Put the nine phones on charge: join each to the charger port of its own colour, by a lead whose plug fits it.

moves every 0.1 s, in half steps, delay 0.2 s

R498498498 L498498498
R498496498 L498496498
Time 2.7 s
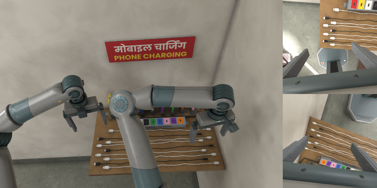C549 R558699359500600500403500477128e476648367 L429700378500600500597500523128e355655342

R498488498e498496502 L498490498e500494502
R500478496e498484502 L500478496e500484502
R500466496e498470502 L500466496e500470502
R500456496e498460502 L500454496e500460502
R500444496e498452502 L500444496e502452502
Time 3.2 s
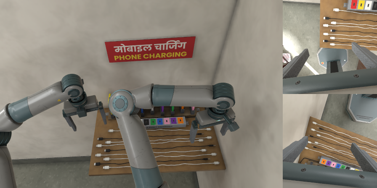C549 R558696359500600500403500477128e476646367 L429698378500600500597500523128e355652342

R498434498e498446500 L498434498e504444500
R498432498e498446500 L498434498e502444500
R498434498e498446500 L498436498e502444500
R498440496e498448502 L498440498e502448502
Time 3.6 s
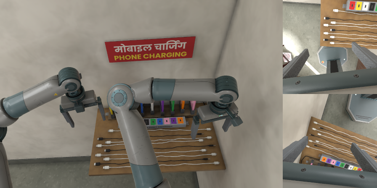C549 R558686359500600500403500477128e476637367 L429688378500600500597500523128e356643342

R500442496e498448502 L500442498e502448502
R500446496e498450504 L500446498e500450502
R500444498e498450504 L500444496e500448502
R498442498e498450502 L498442496e500446502
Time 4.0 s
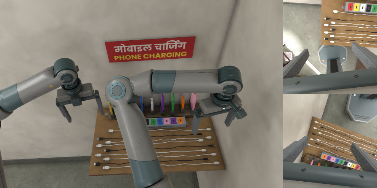C549 R558677359500600500403500477128e476627367 L429679379500600500597500523128e356634342

R498442498e498450502 L498442496e500448502
R498444496e498450502 L498446496e500450502
R500444496e498450502 L498444496e500450502
R500446496e498450502 L498446498e500450502
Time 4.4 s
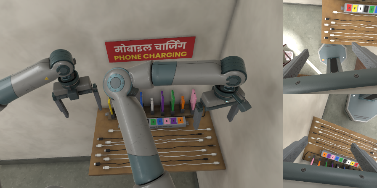C549 R558668359500600500403500477128e476618367 L429670378500600500597500523128e356625342

R500444498e498450502 L500442498e502448502
R498444498e498452504 L500444498e502450502
R498444498e498452502 L500444496e502448502
R498446496e498454504 L498448496e500452502
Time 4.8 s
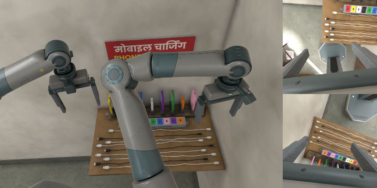C549 R558659359500600500403500477128e476609367 L429661378500600500597500523128e356616342

R498446496e498452502 L498448496e500452502
R498446496e498452502 L498448498e500452502
R500444496e498452502 L498444498e502450502
R500448496e498452502 L498446498e500452502
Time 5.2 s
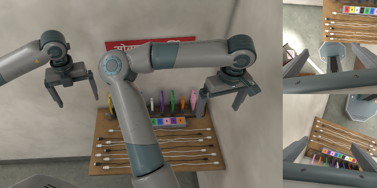C549 R558650359500600500403500477128e476601367 L429652378500600500597500523128e356608342

R500446496e498452502 L500446496e502452502
R498448498e498454504 L500448496e500452504
R498446498e496452504 L500448496e500450504
R498450498e496452506 L498450496e498452504
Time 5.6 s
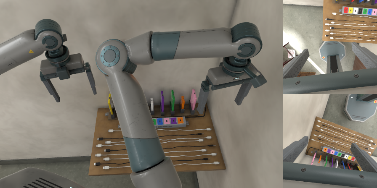C549 R558642359500600500403500477128e476592367 L429644378500600500597500523128e356599342

R498458496e496458506 L498458496e498458504
R498470496e498472504 L498470496e498470504
R498482496 L498482498
hold
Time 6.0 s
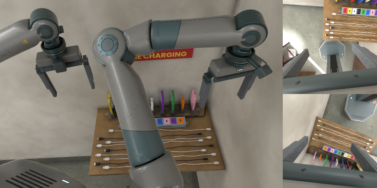C549 R558635359500600500403500477128e476585367 L429637378500600500597500523128e355591342

hold
hold
hold
hold
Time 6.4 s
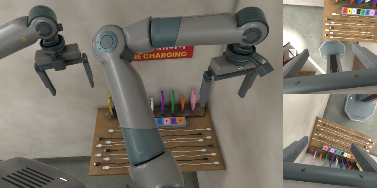C549 R558634359500600500403500477128e476584367 L429636379500600500597500523128e355590342

R508496490494502494460 L498508492496494496460e494498498
R519492481487504483460 L498522490490488492460e486498495
R536486466471506469460 L497544486479474485460e472520499
R548474452460508454460 L497560482469464477460e460550508
R553460442448508444460 L495572480459452472460e447576512
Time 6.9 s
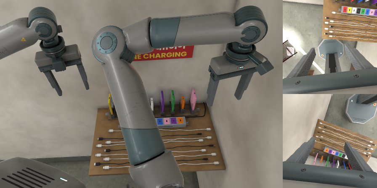C549 R560634358505600496403504478075e475585368 L429638378502600497596499527077e354590342

R553444440443506435483 L497574478455448470482
R545428442439504433500 L499570478453444470500
R536416446437504433500 L503566476453444470500
R526404453435502437500e480662533 L505560476453442472500e434606497
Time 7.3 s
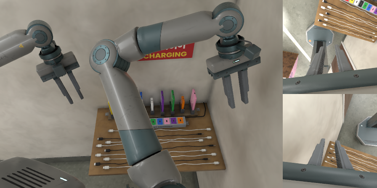C549 R569626348538586465408531477030e468604374 L429651375523594476583493555030e344603343

R516394463435502437500e500680534 L507556478453442474500
R499386476433502439500e513690529 L507550484453442474500
R487382487431502441500e511678515 L509546488453442476500
R472380499429502443500 L508544492453442476500
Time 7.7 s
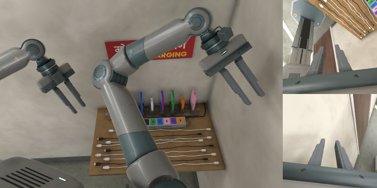C549 R572610342562550440423551462030e466630379 L430661372547581464560500580030e333618341

R460376508426502445500 L508540494453442476500
R445376518424502447500 L506538496455442476500
R433378529424504449500 L506536498455442478500
R420384542422506450500 L506536502453442480500
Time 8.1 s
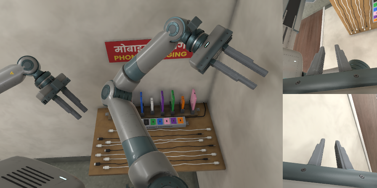C549 R567590343570501429440554441030e467654379 L431668371569563464532517593030e323632336

R409392554422510452500 L506536506453440480500
R401402566422514454500e533626467 L506536510453440480500e448556448
R393410573422516454500 L504534510453440480500
R386422581422520456500 L503536512453440482500
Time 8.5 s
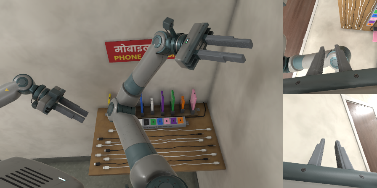C549 R553572351561453436450539423030e470675375 L432674372586546476504540591030e314643328

R380432587422524456500 L501536512453440484500
R378446591424530457500 L503538514453438486500
R376456594426532457500 L501538516454438488500
R376468596428536457500 L501544516454438490500
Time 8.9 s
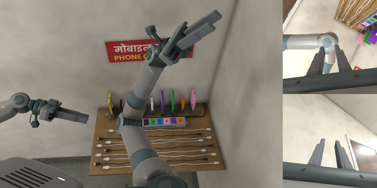C549 R533560365539418459447516417030e478692369 L432680375594533497480564574030e307649319

R373480598432540455500 L501546516454438492500
R374490596434544453500 L501548516452438494500
R376500596436546451500 L499550516452438496500
R380510593440548449500 L497554514450440498500
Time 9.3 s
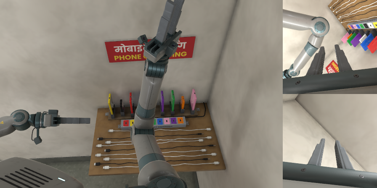C549 R512556382511401490432499427030e494704365 L432688378593530522463582544030e303648314

R382518591444548445500e612506499 L495560514450440502500e530418543
R382528587447548442500e690462509 L489566512450440504500e542418554
R372536586447548436500e707428517 L486574509450440508500e553424560
R360550588445550425500 L478580505452440510500
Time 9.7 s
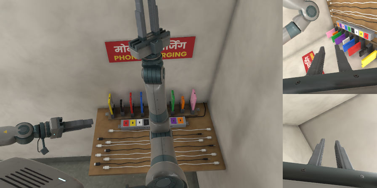C549 R494558396488403521416499445030e514705365 L431698380582538542456589505030e306636319

R378562581451546428500 L478580501451440514500
R387572569455540428500 L472582495451440516500
R389582565457536426500 L468584491451438516500e571468565
R393596559457532422500 L463584484453438518500e560502555
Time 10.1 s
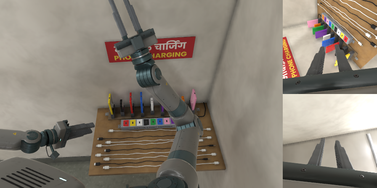C549 R472567410462424553409522466030e546687369 L428711381563556553456583465030e316626329

R399606554458528420500 L461584476453438520500e560518553
R414618546458526420500 L459580468455440522500
R428626539458524420500 L460574460457438524500
R446634534458524420500 L458568454459438526500
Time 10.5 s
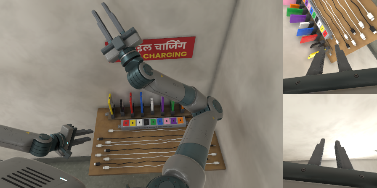C549 R455584420448458575419552473030e557664373 L422725378538576553467565432030e326627338

R465636528458522420500 L458562448463436528500
R485636523457524422500 L458552444465436532500
R503632516457524424500e467414521 L459540438468438535500e602502553
R520616511463524430500e471418517 L465526440472444535500e598498546
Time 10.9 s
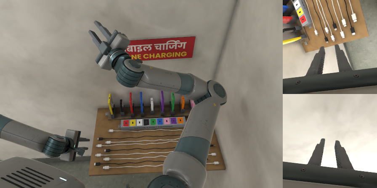C549 R448607426450500587444576467030e555648377 L415736371508590543487544411030e339628347

R530596505469522441500e477426515 L470516445479452531500e588500536
R530566501476518455500e478448509 L480506457485466525500
R522542497483514469500e484464507 L487500469491476518500
R512522497e488482503 L493498482
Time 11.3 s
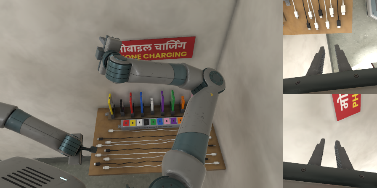C549 R452624428467531589468585458030e551636379 L410740362481594529507531405030e354628354

Re494492502
hold
hold
hold
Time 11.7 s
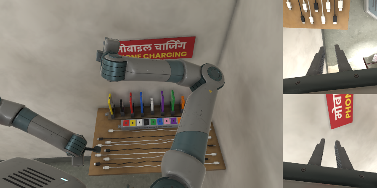C549 R454627428473537589472585456030e550633380 L409739360476593526511529405030e357628355

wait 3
R496496494 L498498496
hold
R496494494
R496496496
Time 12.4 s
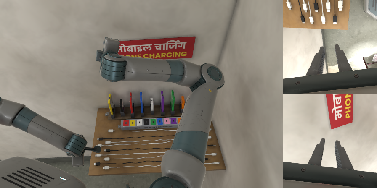C549 R453627428473537589472585456030e549633380 L409739360476594526511529405030e357628355

L498498498
hold
hold
B501501498
B504505490
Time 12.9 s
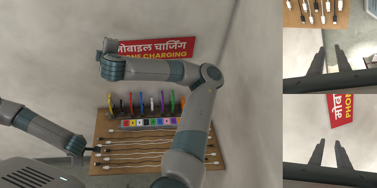C549 R453627428473537589472585456030e549633380 L409739360476594526511529405030e357628355

B510512477
B517519463
B523525451
B528530440
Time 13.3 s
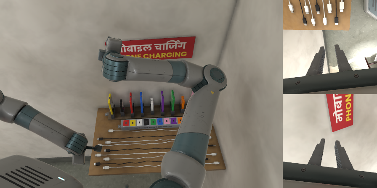C549 R459626429478537590470585458030e551633377 L411739364477593527506529405030e358628363

B532534431
B535537424
B537538421
L500498496 B538539420
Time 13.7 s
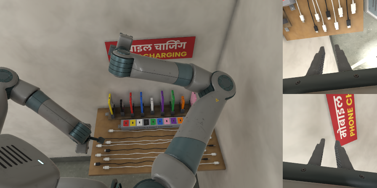C549 R476627436495537593462585464030e558633366 L417739381483594531488529405030e366628388

B537538421
B534536425
B531532433
B527528442
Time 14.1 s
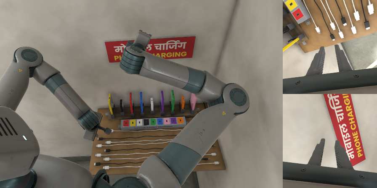C549 R499627438516537592455585473030e563633351 L429740397490594534467529410030e381628416

B521523453
B515517465
B509510480
hold
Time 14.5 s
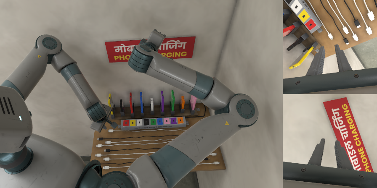C549 R513627437528537588452585480030e565633342 L438740406495594535455529416030e393628431

hold
hold
hold
hold
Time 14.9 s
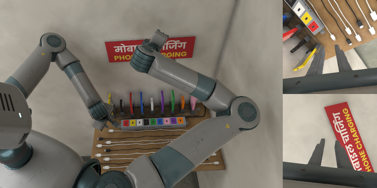C549 R515626436529537588452585480030e565633341 L439739407495594535454529416030e394628433

R496500502498500500500
hold
hold
hold
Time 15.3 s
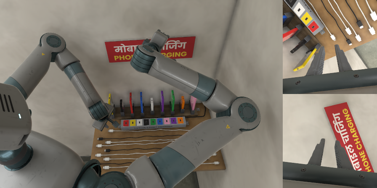C549 R515627436529538588452585480030e565633341 L440740407495594535454529416030e394628433

hold
hold
hold
R500512498496502498496 L496500498500498502500
R504530496490504494500 L494502498498496502500
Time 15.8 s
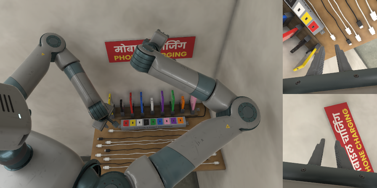C549 R515627436529538588452585480030e565633341 L439739407495594535454529416030e394628433

R510562494480506489500 L490504496496494506500
R514588495473508485500 L488506495496490508500
R518612493465510482500 L486508495495488512500
R520624491461510480500 L484510495495486512500
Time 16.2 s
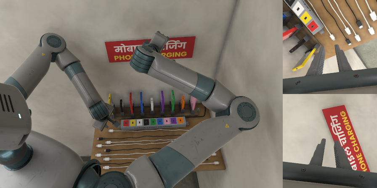C549 R516633436533542585454585475026e564634343 L439740407493594534455527415030e395628433

R525632489457508480500 L482512495493486512500
R525634487457506480500e489526518 L482514495493486512500
R527634483457504480500 L482514495493486514500
R529634479457504480500 L480514493495486514500
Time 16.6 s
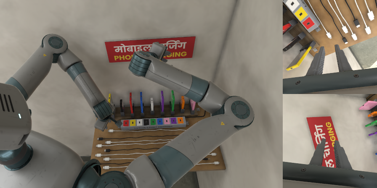C549 R520653435542555572462583459026e562639346 L437742406484594530460522411030e396630432

R531634475457502480500 L480512495495486514500
R535634474459500478500 L480514493495486514500
R537632472461498478500 L482516495495486514500
R539630470463498476500 L482518493495486514500
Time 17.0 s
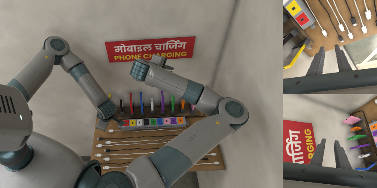C549 R525676432550565557470574440026e561645347 L434744405475593525466516407030e398633432

R541628468465496476500 L482520495495486514500
R544626466465496474500e494538500 L480520495495486514500
R546624462467496474500 L480520495495486514500
R550620462469496473500 L482520493497486512500
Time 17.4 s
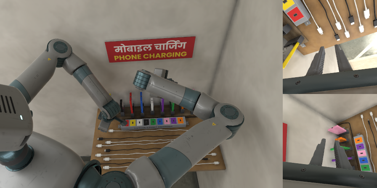C549 R532697427558569543481564425026e560652347 L431748405465592520472511404030e399636432

R550620458469496473500 L482524493497486512500
R554618460471494473500 L484524495497486514500
R556616458471494471500 L484526495497486514500
R558614459471496471500 L484528495497486516500
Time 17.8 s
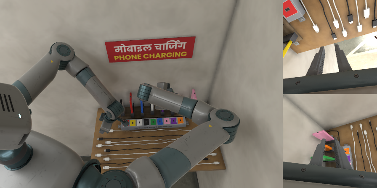C549 R541718421568566532491551415026e559659346 L429751404457589515479507402030e401641431

R558612459471498471500 L484530495497486516500e506548494
R560612459471498471500 L486534497497486516500e500564494
R562612461469498471500 L486536497497484516500e500568492
R562610463467500472500 L486540497497484516500
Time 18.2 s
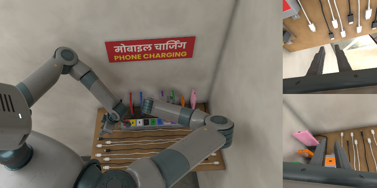C549 R551737415578558524501537407026e557668346 L427756404448585510487504401030e403648430

R562608465465502474500e457556522 L488542495497484518500
R559602471465504476500e451556526 L490544496497486518500
R551588476467504480500 L494542496499488516500
R539570484471504487500 L494536498499488512500
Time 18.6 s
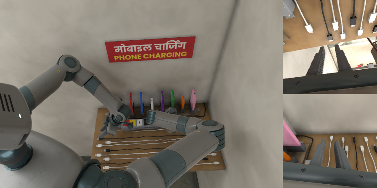C549 R562756409586549514505519402026e551677349 L425763403440580503496501400030e405658428

R524546491478504491500 L496526498500492508500
R514528495484502495500 L496516500500494506500
R506514498
R502504498
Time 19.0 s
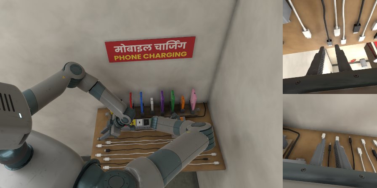C549 R569767407590542504503502400026e544683352 L424769403434575499502500400030e407664425

hold
hold
hold
Re493492514
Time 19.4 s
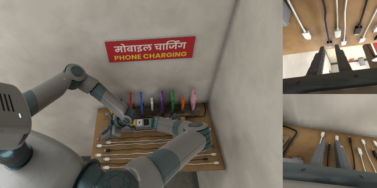C549 R569769407591542503503500400026e544684352 L424769403433574498503500400030e408665425

Re489482526
Re487474531
hold
hold
hold
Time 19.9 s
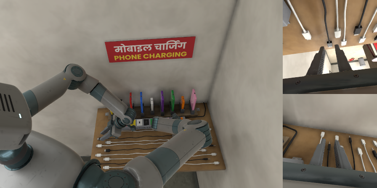C549 R569769407591542503503500400026e543680355 L424769403433574498503500400030e407665425

hold
R502510496500502500490 L492512498500500500493e486522499
R508520496500504500500 L484522495e478538499
R508526496 L482530495e476544497
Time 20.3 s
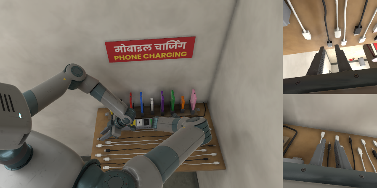C549 R569769407591542503503500400025e543680355 L424770403433574498503500400026e407665425

R506522498 L484526497
R502516498 L490516498
R500510496 L494510498
hold
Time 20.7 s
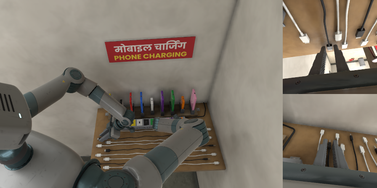C549 R571773407591542501501500400016e541683355 L422774403433574498503500400023e404671424

hold
R500502498500502500500
R500502498500502500484 L498502498500500500477
hold
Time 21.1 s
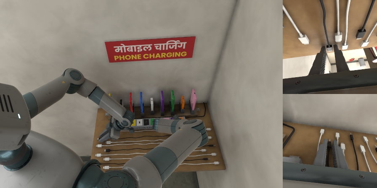C549 R571774407591542501501500400016e540684356 L422774403433574498503500400023e404671424

hold
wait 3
R498490498500500498500 L500490500500500502500
R494476498500500496500 L504478498500500504500
R488448501506500500500 L514454499500502498500
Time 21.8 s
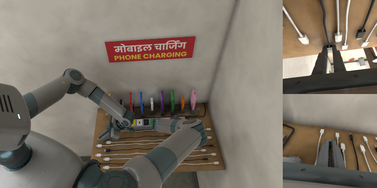C549 R571774407591542501501500400008e540684356 L422774403433574498503500400015e404671424

R482422505512500511500e540438498 L528436497503502488500
R478406509519502523500 L546428498503500474500
R475404513525504531500 L564432497504500464500
R477408519530506535500 L586440498504500458500
